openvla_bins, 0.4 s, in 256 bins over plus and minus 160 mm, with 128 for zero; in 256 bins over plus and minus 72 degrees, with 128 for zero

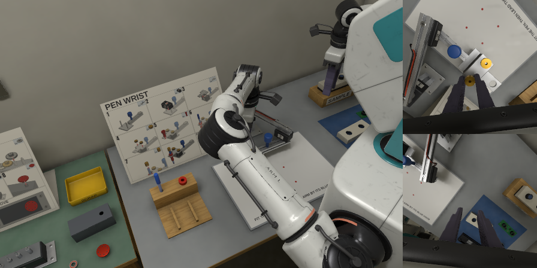R 433 -156 1042, 8 70 71, 58 -61 53, 36. L 153 18 1047, 8 70 71, -25 70 -66, 23. Base. Camera 888, -8 -69 -71

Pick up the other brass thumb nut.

128 128 128 128 128 128 71 128 131 131 128 128 128 1 128 128 128
